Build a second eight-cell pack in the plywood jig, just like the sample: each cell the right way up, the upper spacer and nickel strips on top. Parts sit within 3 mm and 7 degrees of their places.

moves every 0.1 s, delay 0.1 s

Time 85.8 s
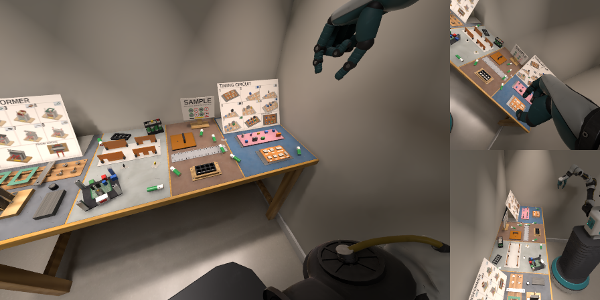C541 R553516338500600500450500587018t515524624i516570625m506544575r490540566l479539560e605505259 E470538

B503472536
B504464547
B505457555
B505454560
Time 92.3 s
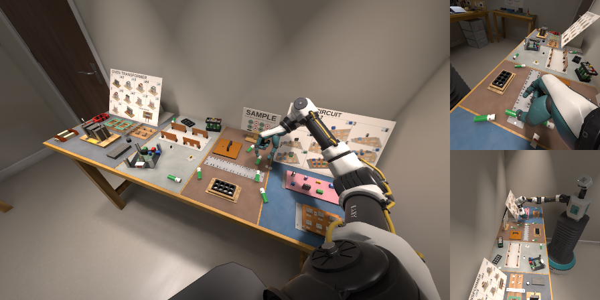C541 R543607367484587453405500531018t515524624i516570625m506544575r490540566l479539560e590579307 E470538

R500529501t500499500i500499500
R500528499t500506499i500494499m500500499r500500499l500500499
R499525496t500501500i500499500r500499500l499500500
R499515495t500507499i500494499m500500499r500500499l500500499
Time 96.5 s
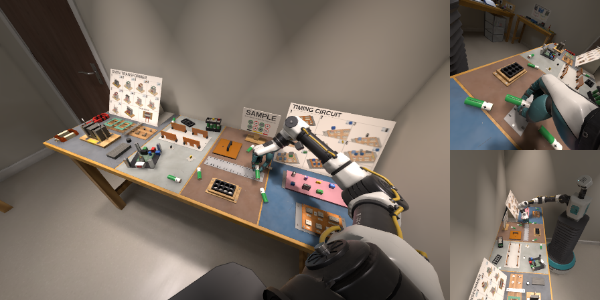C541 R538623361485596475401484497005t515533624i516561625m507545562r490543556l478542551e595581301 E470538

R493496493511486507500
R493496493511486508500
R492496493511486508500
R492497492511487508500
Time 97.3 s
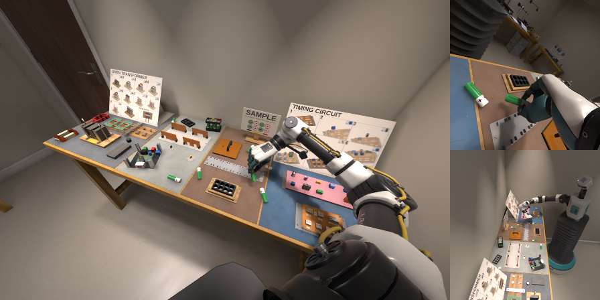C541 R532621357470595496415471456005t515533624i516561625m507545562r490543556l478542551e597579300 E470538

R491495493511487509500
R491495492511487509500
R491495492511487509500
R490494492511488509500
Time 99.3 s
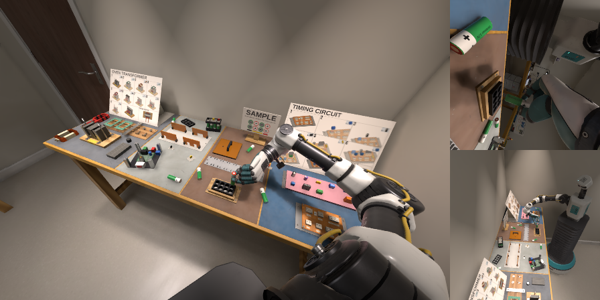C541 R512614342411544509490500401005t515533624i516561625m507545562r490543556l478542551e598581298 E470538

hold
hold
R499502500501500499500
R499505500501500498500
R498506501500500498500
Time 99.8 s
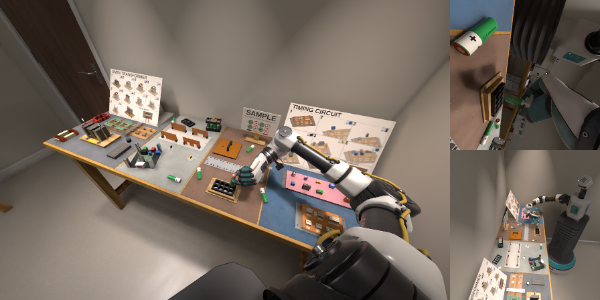C541 R512615342411544509490500401005t515533624i516561625m507545562r490543556l478542551e598581298 E470538

R498505501500500498500
R498505500
R499504498500500499500
R499503498
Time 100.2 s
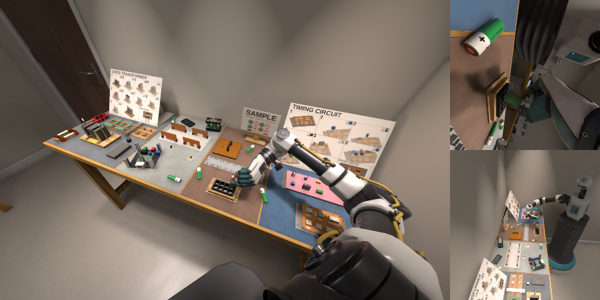C541 R511618343412546509490500401005t515533624i516561625m507545562r490543556l478542551e596585297 E470538

R499502499
R499502499
R500503499
R500504499
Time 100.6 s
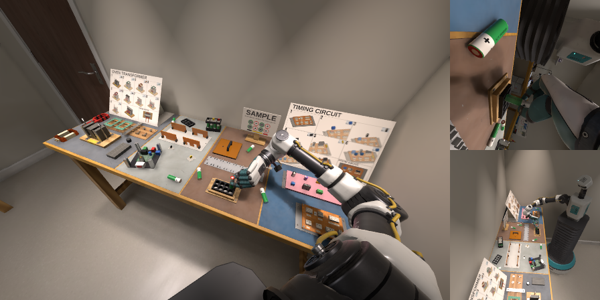C541 R511620343412547509490500401005t515533624i516561625m507545562r490543556l478542551e595587297 E470538

R500503499
R499501499
hold
hold
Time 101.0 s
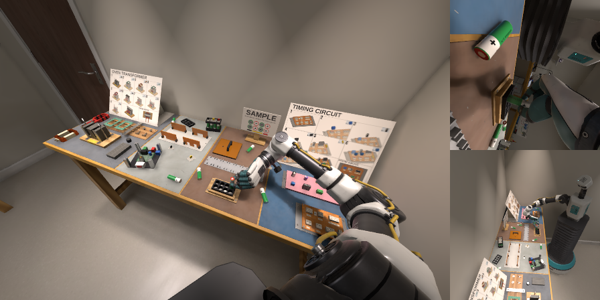C541 R511622343412547509490500401005t515533624i516561625m507545562r490543556l478542551e595588297 E470538

hold
hold
hold
R500499499
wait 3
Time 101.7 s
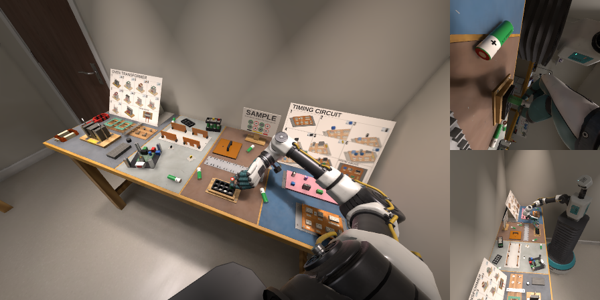C541 R511622343412547509490500401005t515533624i516561625m507545562r490543556l478542551e595588297 E470538

R499501499
R499504499
R500505499
R500505499t502512497i502487496
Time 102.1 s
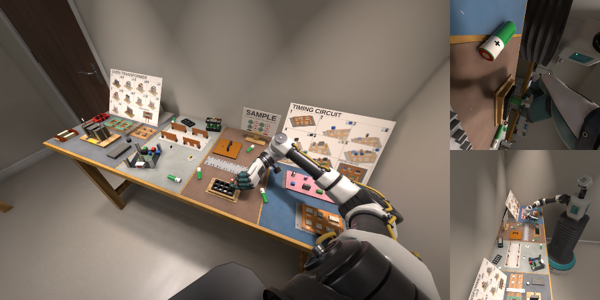C541 R511624343412547509490500401005t515533624i516561625m507545562r490543556l478542551e594590296 E470538

R499503499t501504499i501495499
Rt500499500i500501500
Rt500497500i500503500
Rt500495500i500505500
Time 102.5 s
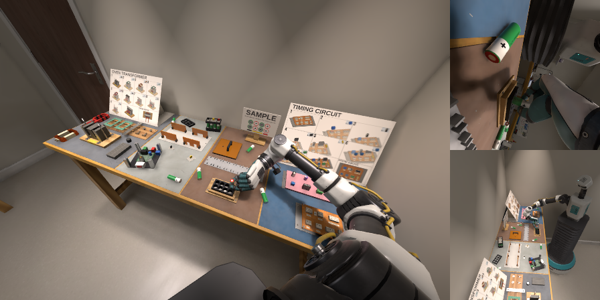C541 R511625343412547509490500401007t515532624i516562626m507545562r490543556l478542551e594591296 E470538

Rt500494500i500506500m500499505r500498504l500499504
Rt500496500i499504500m500499506r500499503l500499503
Rm500500506r500498506l501498505
Rm499500506r500499504l500500503
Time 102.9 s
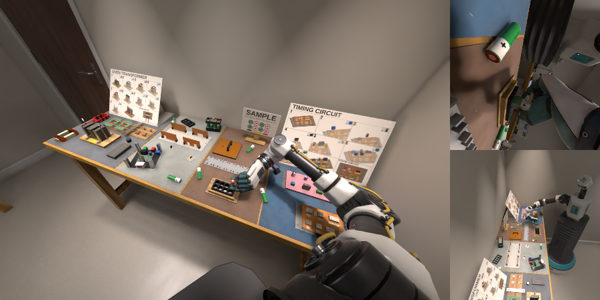C541 R511625343412547509490500401015t515526624i515568626m507544568r490542560l478540554e594591296 E470538

Rm499500502r500500504l500500503
Rm500500502r500500502l500500503
Rm500500502r500500502l500500502
Rr500500502l501500501
Rm500500502r500500502l501500501
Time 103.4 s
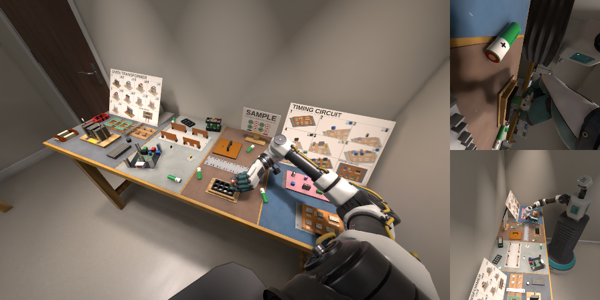C541 R511625343412547509490500401015t515526624i515568626m506544572r490541565l478540558e594591296 E470538

R500491499499501500500m500500502r500499501
R501479500498502499500r500499501l500499501
R502472501495504496500
R503475502491507494500
R504482503487509492500t500497500i500502500
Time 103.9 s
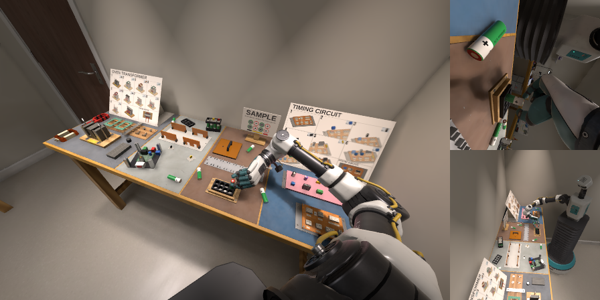C541 R512619343414549510487497401015t515526624i515568626m506544574r490540566l478539560e596585297 E470538

R505488504486511491500
R505492505486511491500t500498500
R504494505486511491500
R504495505486511491500
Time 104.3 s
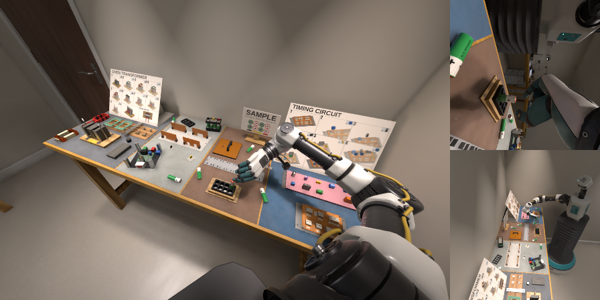C541 R514614345422562511471481406019t515523624i515570626m506544574r490540566l478539560e599578299 E470538

R504496505486511491500
R505497505486511491500
R505497506486511491500
R505497506486511491500
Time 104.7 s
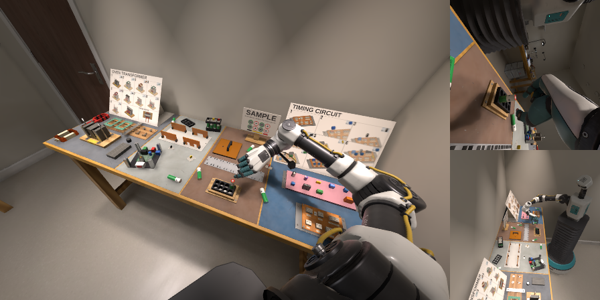C541 R517613348432573509454467417019t515523624i515570626m506544574r490540566l478539560e599577299 E470538

R504497505486511491500
R504498505486510491500
R504498505486510491500
R504497506486511491500
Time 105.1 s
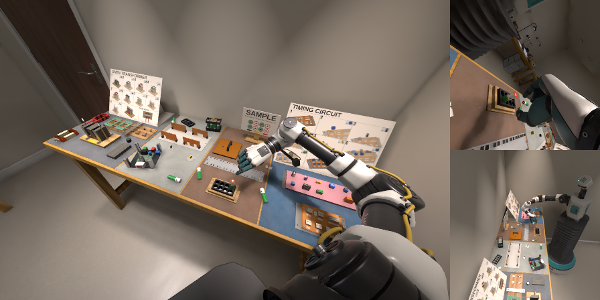C541 R519613350443582502438459433019t515523624i515570626m506544574r490540566l478539560e598577300 E470538

R504497506486511490500
R504498506486511491500
R505498505487511491500
R505498505487511491500
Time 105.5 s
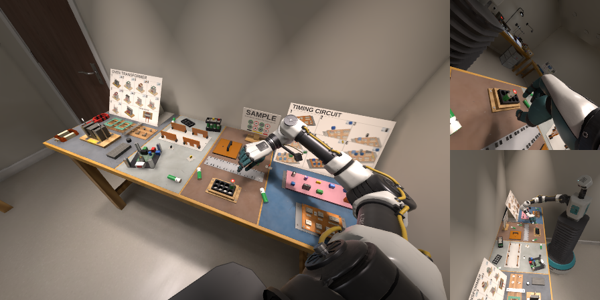C541 R521613353454589492423456453019t515523624i515570626m506544574r490540566l478539560e596579301 E470538

R505498506486511490500
R504498506486511491500
R504498506486511491500
R505498506486511491500
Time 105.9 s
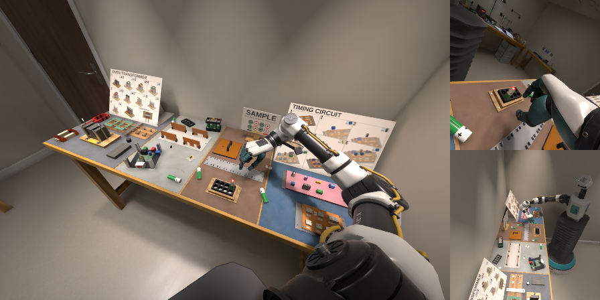C541 R524613355464591481412460475019t515523624i515570626m506544574r490540566l478539560e595581302 E470538

R505499506486510490500
R505499506486510490500
R505499506486511491500
R505500506486511491500
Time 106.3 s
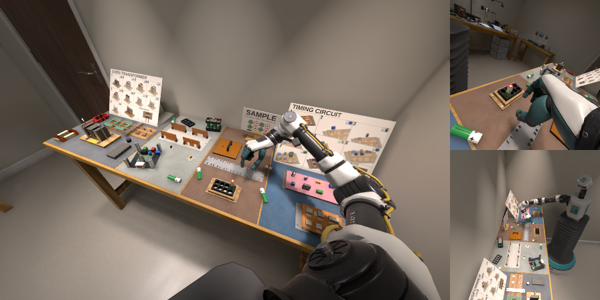C541 R527613357472590467405469496019t515523624i515570626m506544574r490540566l478539560e591584304 E470538

R505501506486511491500
R505503505486511490500
R506504505486511490500
R506510506487510491500
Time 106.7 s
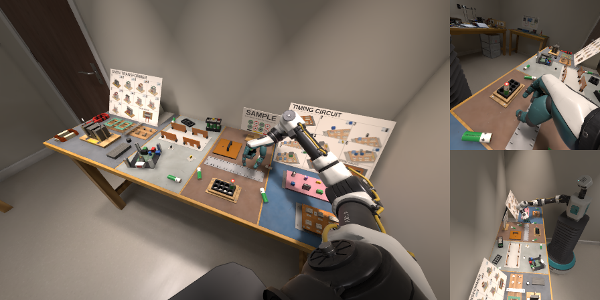C541 R529614360477585452403483516019t515523624i515570626m506544574r490540566l478539560e587587306 E470538

R505518506487510491500
R503519504490508493500
R501510501
hold
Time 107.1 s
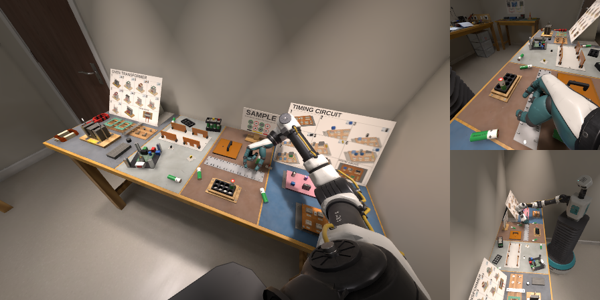C541 R532621362479578440405499531019t515523624i515570626m506544574r490540566l478539560e582591308 E470538

hold
hold
hold
B500499503
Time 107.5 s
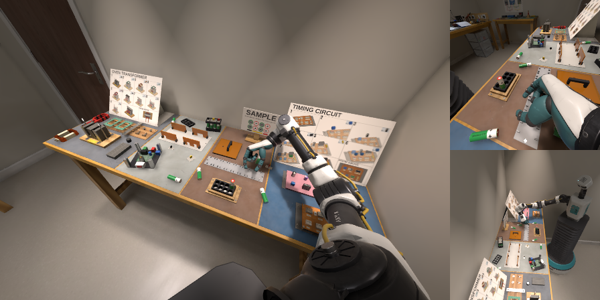C541 R532621362480577440405500532019t515523624i515570626m506544574r490540566l478539560e582592308 E470538

B501496514
B501492528
B502488543
B503485555
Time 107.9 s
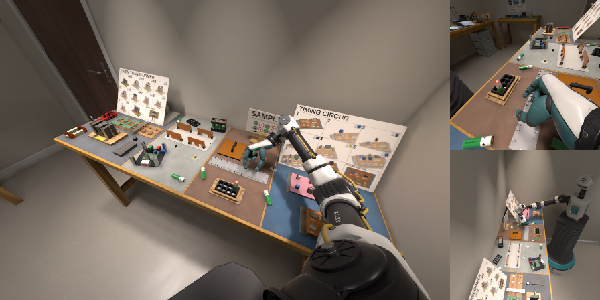C541 R532621362480578440405500532019t515523624i515570626m506544574r490540566l478539560e582592308 E470538

B504482565
B505481573
B505480575
B505480575
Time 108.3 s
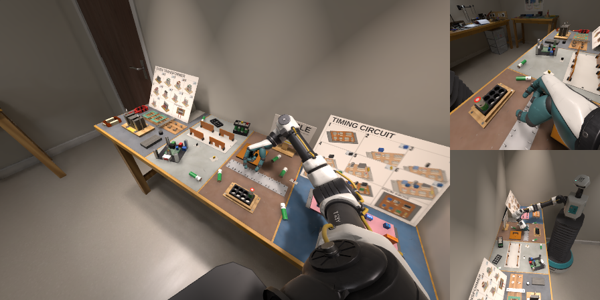C541 R532621362480577440405500532019t515523624i515570626m506544574r490540566l478539560e583592305 E470538

B504480572
R500498498 B504482565
B503485555
B502489543
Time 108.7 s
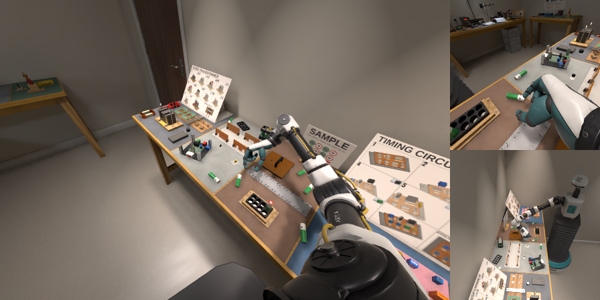C541 R532621362480577440405500532019t515523624i515570626m506544574r490540566l478539560e582592305 E470538

B501493528
B501497513
hold
hold
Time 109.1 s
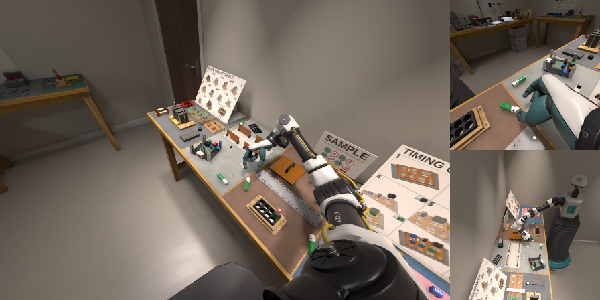C541 R532621362480578440405500532019t515523624i515570626m506544574r490540566l478539560e582592307 E470538

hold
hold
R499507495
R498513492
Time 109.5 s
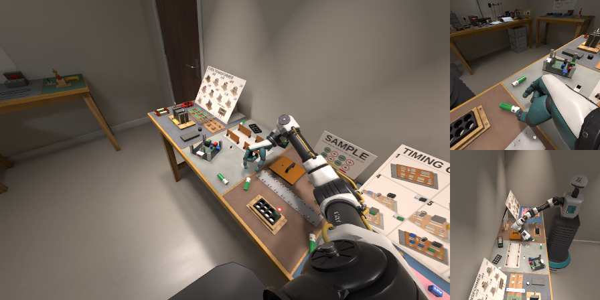C541 R532622362480578440405500532019t515523624i515570626m506544574r490540566l478539560e582592308 E470538

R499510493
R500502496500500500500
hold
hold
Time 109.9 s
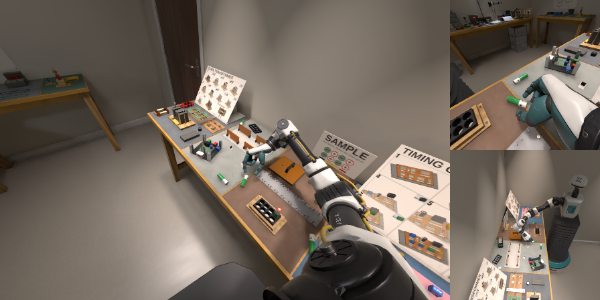C541 R532625360480577440405500532019t515523624i515570626m506544574r490540566l478539560e583593306 E470538

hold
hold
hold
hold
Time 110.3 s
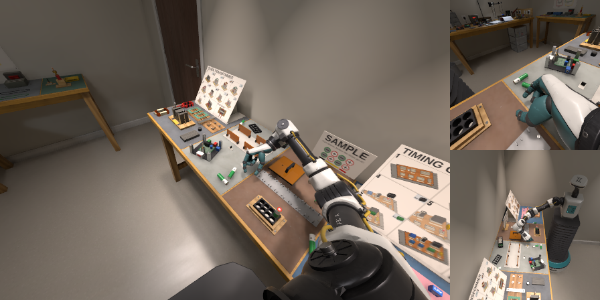C541 R532625360480577440405500532019t515523624i515570626m506544574r490540566l478539560e583593306 E470538

hold
R492497506500502500500
R484495515500504500500
R477493521500506500500
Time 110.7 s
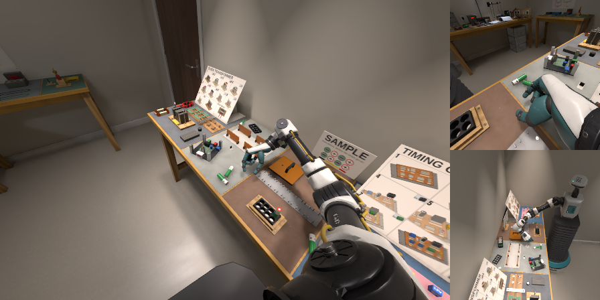C541 R528625363478577440406500534019t515523624i515570626m506544574r490540566l478539560e579595308 E470538

R474492524500506500500
R472492527500507500500
R473494525501507500500
R477501517501506499500
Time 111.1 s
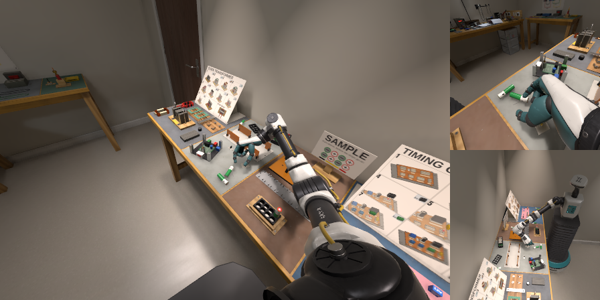C541 R519623373473577442409500542019t515523624i515570626m506544574r490540566l478539560e568596313 E470538

R483508508501504499500
R490507502
hold
hold
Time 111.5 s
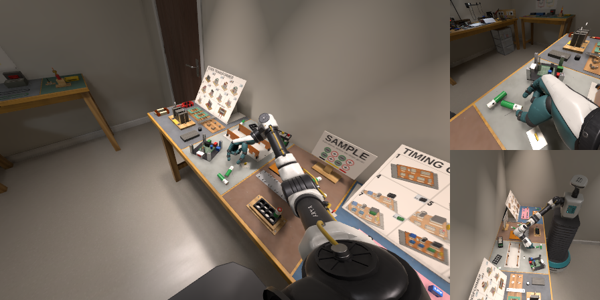C541 R513625377471577444411500546019t515523624i515570626m506544574r490540566l478539560e561598316 E470538

R500498498
hold
hold
R499507495500501500500
R498515492500503500500
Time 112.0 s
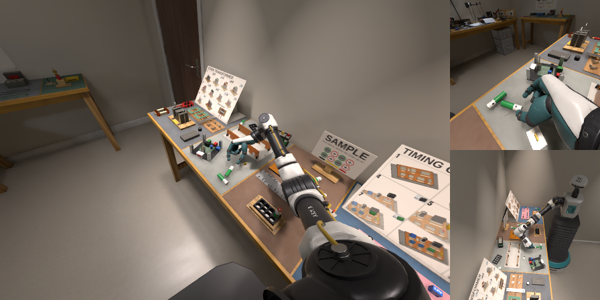C541 R513625377471578444411500546019t515523624i515570626m506544574r490540566l478539560e560598316 E470538

R497519491
R497515492500502501500
R497512493
R497509494
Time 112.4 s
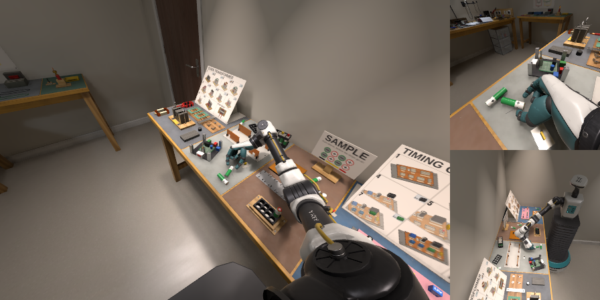C541 R512632374469577445413500549019t515523624i515570626m506544574r490540566l478539560e562602312 E470538

R498504496
hold
hold
Rt499505500i500494500
